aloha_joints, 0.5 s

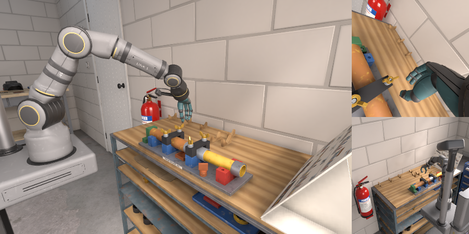R joints 47 30 20 90 28 40 -69, 533 -189 174, 0 -1 -100, 95 32 0, 27, tips 13 20 105, 18 59 106, 3 59 105. Torso joints 576. Base. Camera -6 -749 411, 63 72 -28, 75 -66 -4
[0.818, 0.521, 0.342, 1.568, 0.492, 0.704, -1.206, 0.33, 0.013, 0.020, 0.105, 0.018, 0.059, 0.106, 0.003, 0.059, 0.105, 0.576, 0.000, 0.000, 0.000]

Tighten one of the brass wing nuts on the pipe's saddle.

[0.856, 0.633, 0.439, 1.548, 0.480, 0.820, -1.500, 0.33, 0.013, 0.020, 0.105, 0.018, 0.058, 0.106, 0.003, 0.059, 0.105, 0.576, 0.000, 0.000, 0.000]
